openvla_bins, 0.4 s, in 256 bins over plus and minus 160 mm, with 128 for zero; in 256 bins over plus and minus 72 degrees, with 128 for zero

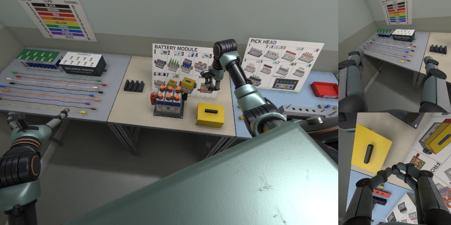R 224 -135 808, 0 51 86, -35 -80 48, 8, tips 0 -13 145, 12 13 146, -12 11 146. L -446 8 523, -40 -53 75, 91 -15 38, 126, tips 0 75 145, 12 -74 147, -12 -74 147. Base. Camera 801, 0 -51 -86

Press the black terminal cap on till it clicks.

56 123 125 128 159 179 0 128 128 128 128 128 128 128 128 128 128 128 128 128 128 128 255 128 128 128 128 128 128 128 128 128 128 128 128
